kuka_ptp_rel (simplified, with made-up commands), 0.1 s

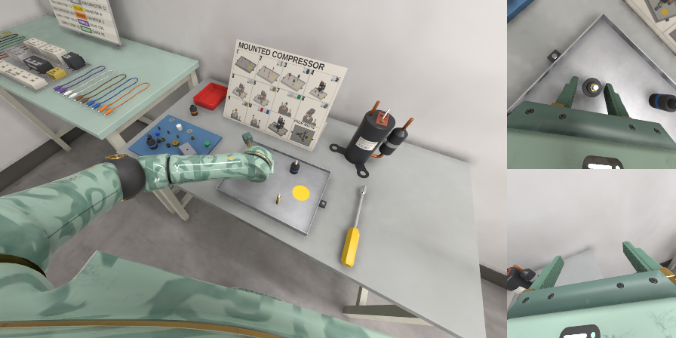R joints -40 52 44 127 24 -46 -109, 420 -571 291, 88 -39 -28, -43 -90 -6, 110. L joints 54 22 -79 92 47 -97 -64, 523 109 34, 52 14 -85, 27 -96 1, 48. Torso joints 339. Base. Head 14 55. Camera 135 17 604, 55 14 -82, 24 -97 0

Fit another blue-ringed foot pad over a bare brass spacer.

L: PTP_REL {A1 0.07, A2 0.03, A3 0.09, A4 0.17, A5 0.18, A6 -0.23, A7 0.04}
